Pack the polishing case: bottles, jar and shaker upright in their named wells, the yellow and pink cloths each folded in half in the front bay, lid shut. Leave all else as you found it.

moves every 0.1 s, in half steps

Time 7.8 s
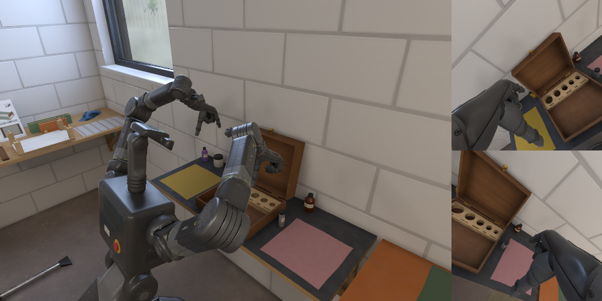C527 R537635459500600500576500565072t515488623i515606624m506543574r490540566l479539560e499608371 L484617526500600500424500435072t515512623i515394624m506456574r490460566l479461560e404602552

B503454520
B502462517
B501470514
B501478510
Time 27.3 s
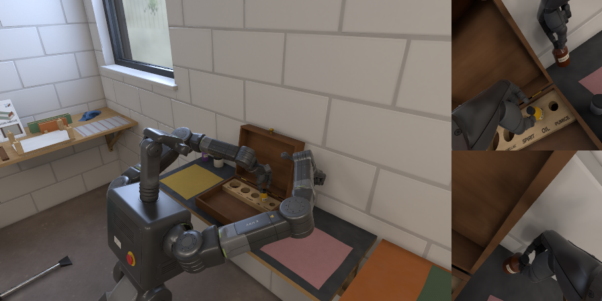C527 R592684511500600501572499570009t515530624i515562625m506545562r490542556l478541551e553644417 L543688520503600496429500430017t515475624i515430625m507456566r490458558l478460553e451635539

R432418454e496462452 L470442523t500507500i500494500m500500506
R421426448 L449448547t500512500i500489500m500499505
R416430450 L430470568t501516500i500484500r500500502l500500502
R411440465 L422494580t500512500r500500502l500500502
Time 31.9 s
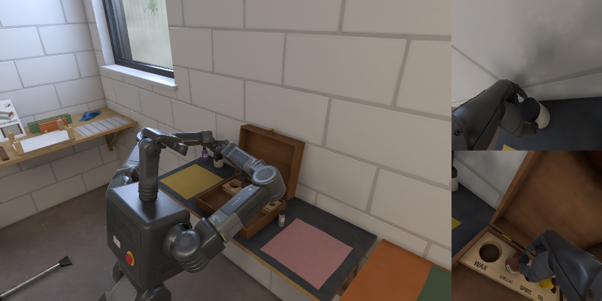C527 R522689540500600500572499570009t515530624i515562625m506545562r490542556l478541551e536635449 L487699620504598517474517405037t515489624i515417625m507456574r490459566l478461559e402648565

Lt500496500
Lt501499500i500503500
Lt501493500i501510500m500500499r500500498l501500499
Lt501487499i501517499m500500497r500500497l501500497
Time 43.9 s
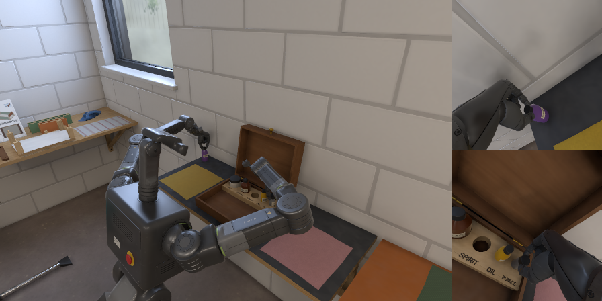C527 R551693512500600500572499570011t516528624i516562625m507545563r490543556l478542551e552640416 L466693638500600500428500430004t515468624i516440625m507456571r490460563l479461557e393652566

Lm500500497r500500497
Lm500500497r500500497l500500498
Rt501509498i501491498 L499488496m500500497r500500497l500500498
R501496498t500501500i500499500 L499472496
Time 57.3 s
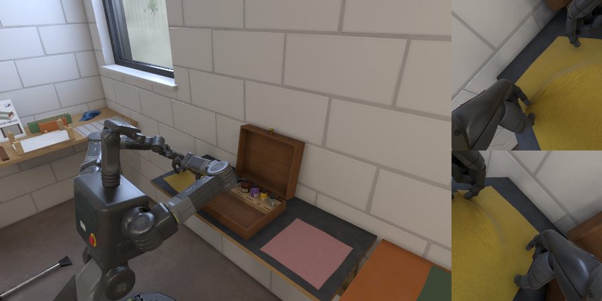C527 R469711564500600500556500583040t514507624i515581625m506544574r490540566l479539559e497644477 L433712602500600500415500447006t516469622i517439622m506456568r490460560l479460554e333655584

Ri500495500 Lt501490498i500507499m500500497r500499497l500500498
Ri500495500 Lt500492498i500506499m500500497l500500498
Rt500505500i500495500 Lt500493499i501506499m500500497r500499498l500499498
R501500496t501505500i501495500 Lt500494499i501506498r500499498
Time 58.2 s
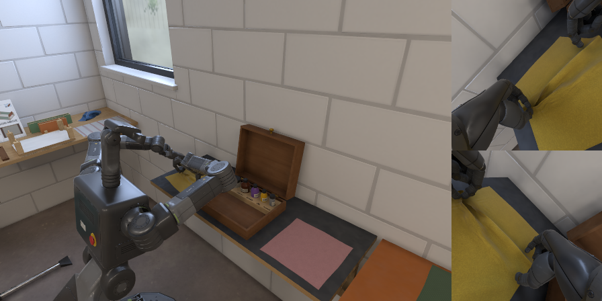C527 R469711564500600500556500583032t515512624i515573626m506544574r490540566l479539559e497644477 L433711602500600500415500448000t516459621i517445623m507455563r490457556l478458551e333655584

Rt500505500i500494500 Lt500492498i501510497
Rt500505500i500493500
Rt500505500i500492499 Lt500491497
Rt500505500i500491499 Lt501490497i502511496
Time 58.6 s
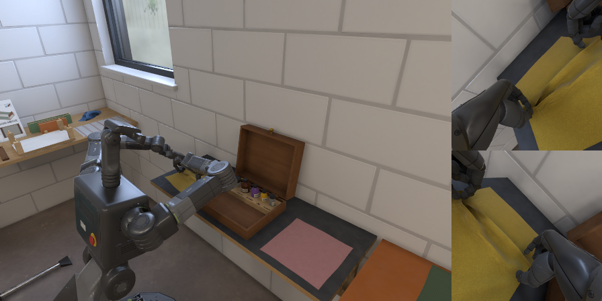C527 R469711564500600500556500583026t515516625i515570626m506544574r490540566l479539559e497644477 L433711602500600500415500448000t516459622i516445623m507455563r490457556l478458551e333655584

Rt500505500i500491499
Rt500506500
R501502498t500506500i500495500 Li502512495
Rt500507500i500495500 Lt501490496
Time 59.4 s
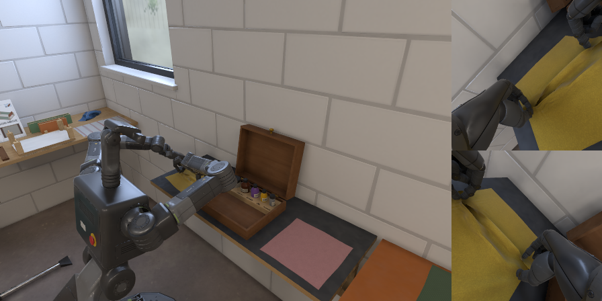C527 R469711564500600500556500583017t515518625i516557627m506544574r490540566l479539559e497644477 L433711602500600500415500448000t516459622i517445624m507455563r490457556l478458551e333655584

Ri501491498
hold
Rt500506499
Rt501512499i502492497m500500498r500500498l500500499
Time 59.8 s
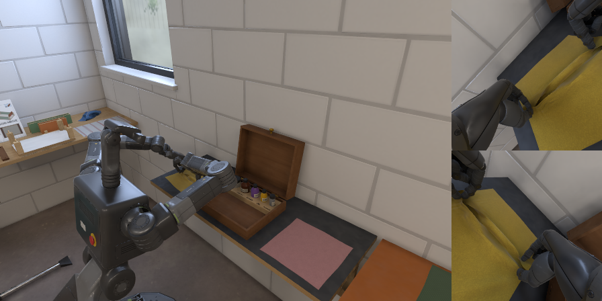C527 R469711564500600500556500583012t515520624i517549625m506544574r490540566l479539559e497645477 L433711602500600500415500448000t516459622i517445624m507455563r490457556l478458551e333655584

Rt501518497i502487494m500500497r500500497l500500497
Rt502520496i503486494m500500497r500500497
Rt501516496i502489495m500500497r500500497l501500497
Rm500500497r500500497
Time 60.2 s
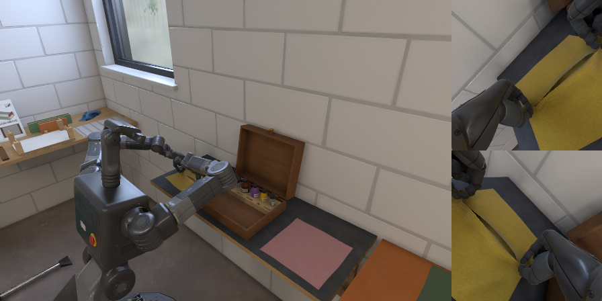C527 R469711564500600500556500583001t515527624i518543623m506544570r490540562l479540556e497645477 L433711602500600500415500448000t516459622i517445624m507455563r490457556l478458551e333655584

Rt501518496i502488494m500500497r500500497l501501498
Rm500500497r500500497l500500498
Rt501518495m500500497l500500498
Rt501519495m500500497r500501497l500500498
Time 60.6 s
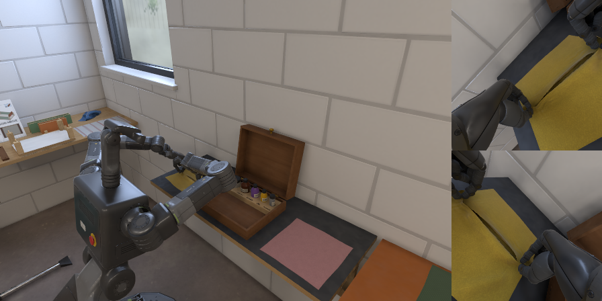C527 R469711564500600500556500583000t515528624i519543623m506544566r490540559l479540553e497645477 L433711602500600500415500448000t516459622i517445624m507455563r490457556l478458551e333655584

Rm500500497l500501498
L499500497
R501500496i502487493m500501498r499501499l500501499 L499498497
Rl500501499
R501498498r500502499 L499496497
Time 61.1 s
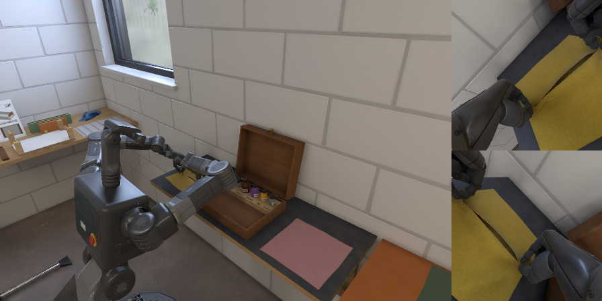C527 R469711564500600500556500583000t515529624i518544623m506545563r490541556l478541551e497644477 L433711602500600500415500447000t516459622i517445624m507455563r490457556l478458551e333655584

R501488498 L501488498
R500478500 L501478496
R498462499 L503462497e503482499
R498450499 L502450494
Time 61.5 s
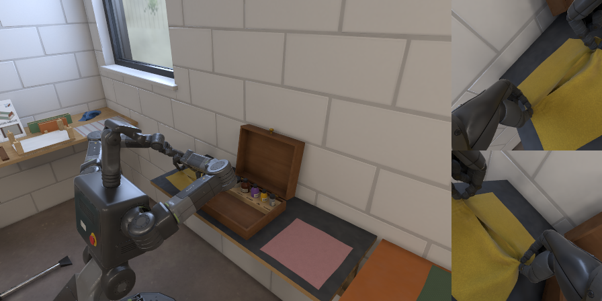C527 R469707564500600500556500583000t515530624i518544623m506545563r490543556l478542551e496643477 L433706602500600500415500447000t516459622i517445624m507455563r490457556l478458551e333654583

R499436497 L501436496
R499432496e495466490 L499432496
R499442497e492466493 L501440498
R501458498e496480494 L499458497
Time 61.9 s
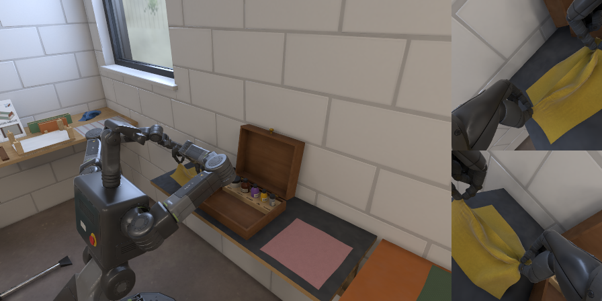C527 R469695564500600500556500583000t515530624i518544623m506545563r490543556l478542551e495636475 L433695601500600500415500447000t516459622i517445624m507455563r490457556l478458551e333650583

R501478498e497496501 L501478498
Re500500500
hold
hold
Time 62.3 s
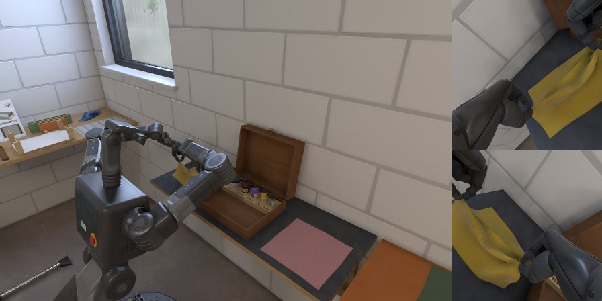C527 R469693564500600500556500583000t515530624i518544623m506545563r490543556l478542551e495635475 L433693601500600500415500447000t516459622i517445624m507455563r490457556l478458551e334649583

hold
hold
R498482493 L498484493
R498462487 L498464487
R497430478 L497434478
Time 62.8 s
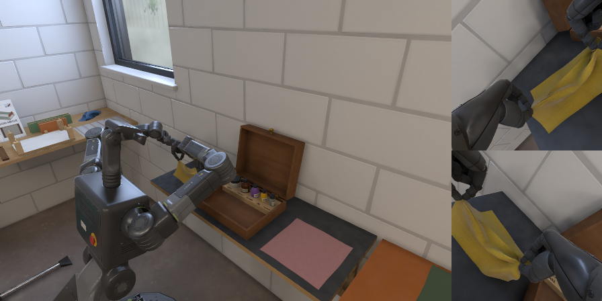C527 R469690563500600500556500583000t515530624i518544623m506545563r490543556l478542551e495634474 L433691601500600500415500447000t516459622i517445624m507455563r490457556l478458551e333649583

R499410468e500456472 L498412470e507468494
R504400455e502450458 L502402460e513456494
R512406443e510456448 L510406448
R530434424e527474431 L524430430
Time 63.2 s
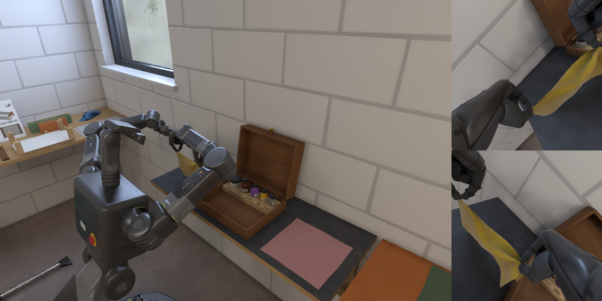C527 R470670554500600500556500583000t515530624i518544623m506545563r490543556l478542551e496625466 L434671592500600500415500447000t516459622i517445624m507455563r490457556l478458551e335641581

R548458409e541488413 L540452414
R559482398e547502400 L550476403
R561490397e544510397 L554490398
R561496397e540516391 L555496397500498500500
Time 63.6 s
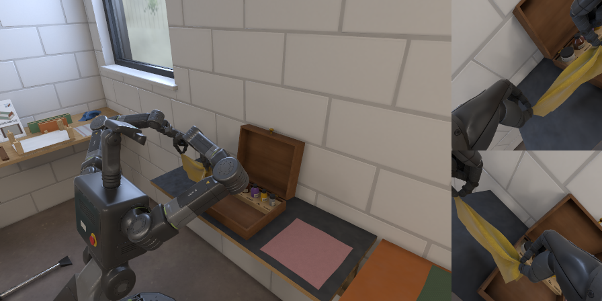C527 R480667537500600500556500583000t515530624i518544623m506545563r490543556l478542551e505624446 L442667575500600500415500447000t516459622i517445624m507455563r490457556l478458551e346633581

R561498397 L554498398
R561500397 L554498398
R561498397500498500500 L556498399
R561498397 L556498399e591458472
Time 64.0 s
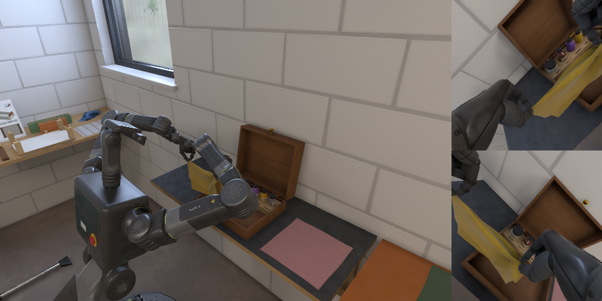C527 R494667514500600501556499583000t515530624i518544623m506545563r490543556l478542551e511630423 L455667553500600500415500447000t516459622i517445624m507455563r490457556l478458551e362625579

R561498397 L554498398e592458463
R561498397 L554498398500500500500e592460457
R560500401 L554498400e592468453
R555510409 L553498402e592472446
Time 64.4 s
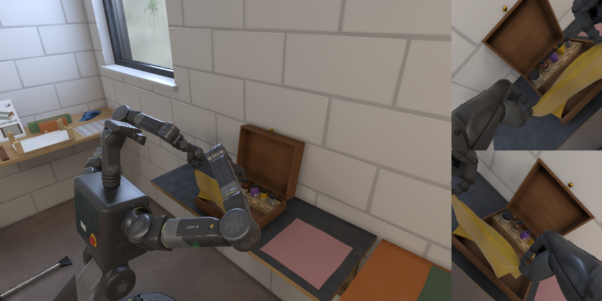C527 R506667493500600501555499583000t515530624i518544623m506545563r490543556l478542551e510640400 L466667532499600500415500447000t516459622i517445624m507455563r490457556l478458551e380617570

R549524420 L551502406e586478444
R534542442 L543518424
R524558464 L533536444
R525560496501500498500 L532546478501500496500
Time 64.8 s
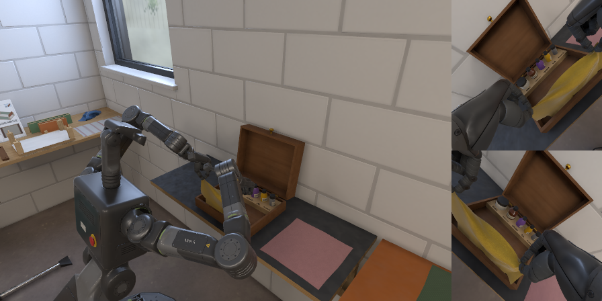C527 R514677482500600501555499583000t515530624i518544623m506545563r490543556l478542551e507649387 L475672518499600501415500447000t516459622i517445624m507455563r490457556l478458551e396615561

R534554519503500497500 L536548507502500494500
R542544537507500494500 L540544530503500492500
R544540544507500494500 L542538541503500491500e517524506
R542542543509500493500 L540540542506500489500
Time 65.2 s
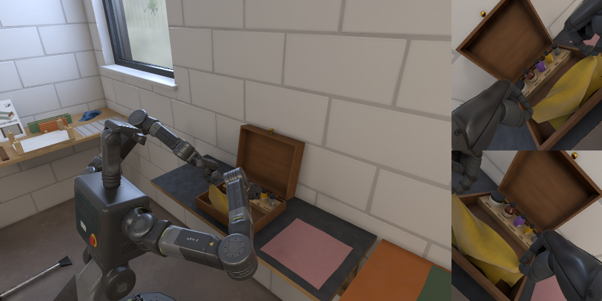C527 R521685489502600504555495583000t515530624i518544623m506545563r490543556l478542551e508652388 L483680523504600502416504447000t516459622i517445624m507455563r490457556l478458551e401620561

R537548539512500491500 L535546538506500489500
R533556533514500490500e505514504 L530554534506500489500
R531558533514500490500 L529558532508500490500
R528554529514500490500 L525558530507500488500
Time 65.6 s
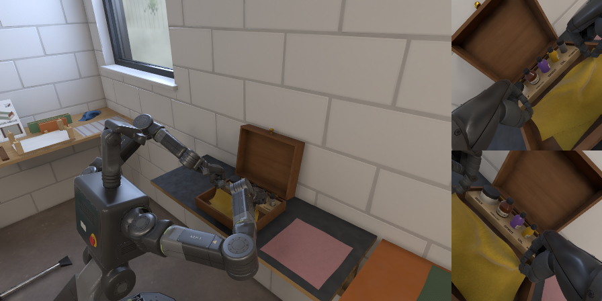C527 R530698497509599513554484582000t515530624i518545623m506545563r490543556l478542551e509654391 L491692531511599508416513447000t516459622i517445624m507455563r490457556l478458551e404626563

R524550528514500490500 L524554528507500488500
R520542522514500492500 L521554525507500488500e520534503
R515532516511500493500e503510503 L520550522509500488500e520530499
R506516507t502512497i501494497m500499502r500499502l500499501e501508503 L517542519506500489500
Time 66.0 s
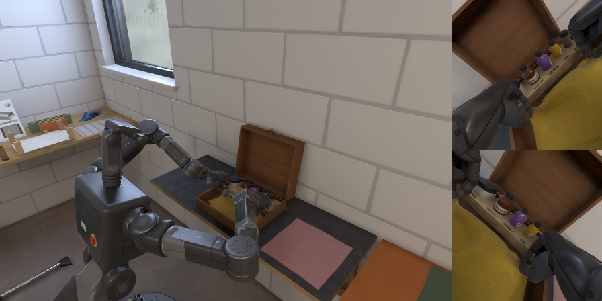C527 R534706501513597520553476581000t515531624i518545623m506545563r490543556l478542551e511658393 L496702536518598512417521448000t516459622i517445624m507455563r490457556l478458551e407633564

Rt501503499i499510501m500499506r500499503l501498506 L512532515505498491500i502512496
R493496495t500497500i497521503m500497509r500498508l501498505 L504516508t500495498i501507498m500500502r500501502l500501501
R493494495t500495501i497521502m500499508r500499505l500499503 Lt499506500i499497500m500501507r500502507l501501503
R491494495t500495501m500499504l500500502 L494496498t499514503i498487502r500501506l501502507
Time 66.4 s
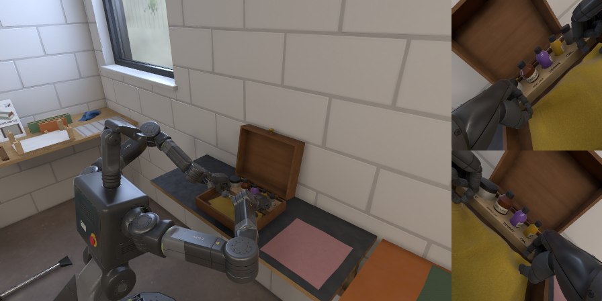C527 R534706501514597521553474581010t514528624i515565626m506543572r491541563l478539556e510659392 L498706538521597514419526448000t516461622i517445624m507456567r490459560l478459553e409637564

R493494495i499504499m500501502r500500502 Lt499514502m500501508r500501503l500502505
R493494495l500500502 L494494498i499492501r500500502l500501502
R493492495m500501501r500500502l500500502 L494494498r500500502l500500502
R493482495497500501500r500500502 L495494496m499500502
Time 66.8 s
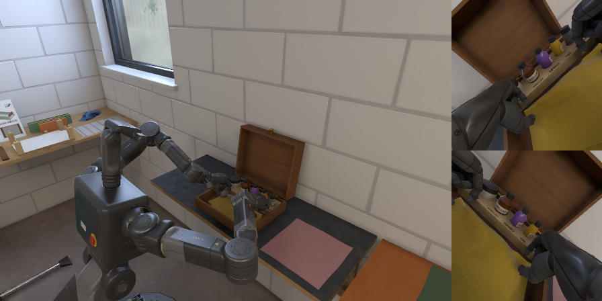C527 R533706500514597521553475581013t515527624i515566625m506543574r491541565l478539558e510659391 L497706537521597514419526448012t515472624i515434625m507457573r490459563l478461557e409636564

R493468495494500504500t500497500i500503501 L495494496r500500502
R492450497489500507500t500491500i500509501l501500501 L495482496499500504500r500500502l501500501
R494436500484500509500t500489500i500511500 L492468497495500507500t500503500i500497500l501500501
R496422501478500513500 L494448498492500510500t500509500i500491500
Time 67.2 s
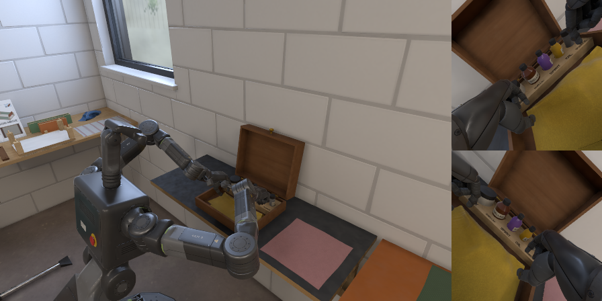C527 R532696499509599513554484582027t515518624i515576625m506544574r491541566l479539559e510655393 L496702536518598512418522447015t515475624i515432625m506457574r490459565l479461559e408634564

R496418501477500517500e510452542 L494438498490500516500t500511500i500488500e486462491
R496430501480500514500t500498500 L496424499486500520500
R496452501486500510500 L499418497485500524500
R496476499 L499430497486502520500
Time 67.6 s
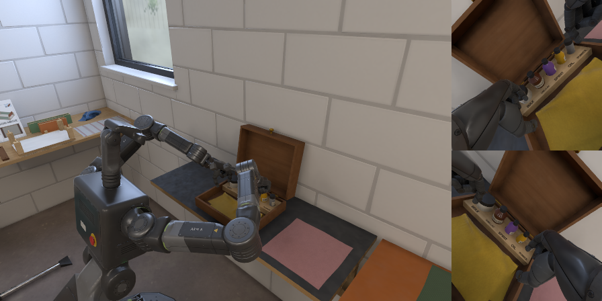C527 R531684499500600501555500583030t515516624i515578625m506544574r491541566l479539559e512647399 L496687536504600503416505446030t515484624i515422625m506457574r490459566l479461559e405627563

L499452497491502514500
L496476499
hold
hold
L497498501
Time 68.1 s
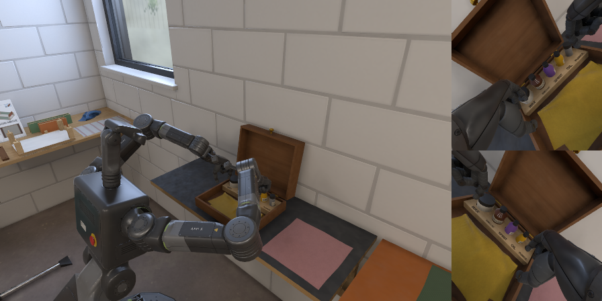C527 R531683498500600501555500583031t515515624i515578625m506544574r491541566l479539559e512647400 L495683535500600500416500446030t515484624i515422625m506457574r490459566l479461559e405626562

hold
hold
R497498501
R497498503 L495500502
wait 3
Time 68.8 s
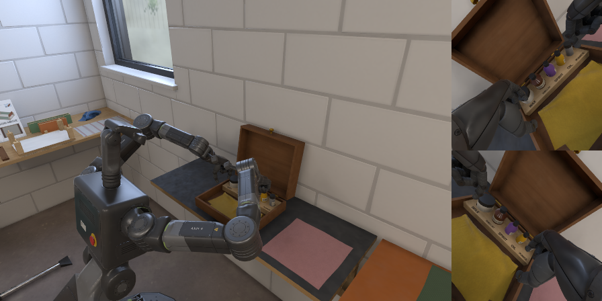C527 R531683499500600501555500583031t515515624i515578625m506544574r491541566l479539559e512647400 L495683536500600500416500446030t515484624i515422625m506457574r490459566l479461559e405626562

R494498498500494500500 L492502499499502497500
R489502496501488503500 L486510497498508493500
R482506491505480504500 L477522494499514485500
R476508489508472507500 L469530493497520478500e461516537
